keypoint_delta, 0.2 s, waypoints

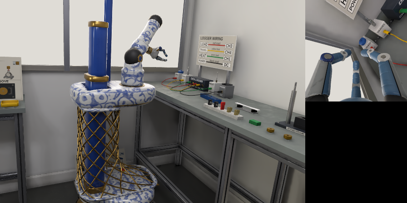R 112 132 2134, 84 36 42, -32 93 -16, 29, tips 0 -22 147, 20 11 146, -20 11 147. Base. Camera 1190, 2 23 97, 100 -7 0

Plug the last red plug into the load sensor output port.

R535517483491533499489519489i499500499m500500500 B500500500
